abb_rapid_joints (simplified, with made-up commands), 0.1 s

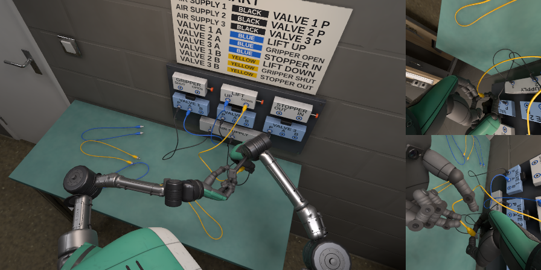R joints 120 35 -86 86 96 -84 -15, 571 -107 226, 7 -38 -92, 45 84 -31, 1, tips 19 35 106, 19 58 107, 7 45 63, -10 43 56, -22 42 50. L joints 99 38 -71 127 54 -59 -89, 511 -61 265, 92 -40 3, 21 55 81, 29, tips 15 -25 124, 24 -69 125, 6 -69 125, -10 -40 66, -22 -39 60. Torso joints 178. Base. Camera 50 -138 1104, 56 20 -80, 34 -94 -1
T_ROB_R: MoveAbsJ [120.2,34.8,-86.3,85.8,96.0,-83.9,-15.4], v10, fine, tool0;
T_ROB_R: g_MoveTo 1.1;
T_ROB_R: Set_thumb [19.0,35.1,106.0];
T_ROB_R: Set_index [19.3,57.5,107.1];
T_ROB_R: Set_middle [6.6,44.8,62.8];
T_ROB_R: Set_ring [-10.1,43.2,55.7];
T_ROB_R: Set_little [-22.1,41.9,50.4];
T_ROB_L: MoveAbsJ [98.5,37.7,-71.1,126.7,53.7,-59.4,-88.9], v10, fine, tool0;
T_ROB_L: g_MoveTo 29.1;
T_ROB_L: Set_thumb [14.9,-24.6,124.4];
T_ROB_L: Set_index [24.0,-68.9,125.0];
T_ROB_L: Set_middle [6.3,-68.6,124.9];
T_ROB_L: Set_ring [-10.2,-39.8,65.9];
T_ROB_L: Set_little [-21.5,-38.7,59.8];
Set_torso [178.1];
Set_base [0.0,0.0,0.0];

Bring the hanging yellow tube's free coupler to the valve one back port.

T_ROB_R: MoveAbsJ [119.9,34.7,-86.4,85.8,95.7,-83.3,-15.4], v20, fine, tool0;
T_ROB_R: g_MoveTo 0.0;
T_ROB_R: Set_thumb [19.2,43.1,102.4];
T_ROB_R: Set_index [20.4,49.6,102.4];
T_ROB_R: Set_middle [6.6,44.9,62.8];
T_ROB_R: Set_ring [-10.2,43.4,55.6];
T_ROB_R: Set_little [-21.3,41.0,51.1];
T_ROB_L: MoveAbsJ [96.6,35.7,-71.8,126.1,53.0,-57.3,-90.8], v200, fine, tool0;
T_ROB_L: g_MoveTo 29.4;
T_ROB_L: Set_thumb [15.0,-24.3,124.3];
T_ROB_L: Set_index [24.0,-68.8,125.0];
T_ROB_L: Set_middle [6.1,-69.1,124.7];
T_ROB_L: Set_ring [-10.2,-39.8,65.8];
T_ROB_L: Set_little [-21.3,-38.6,59.9];
Set_torso [179.5];
Set_base [0.1,0.0,0.0];
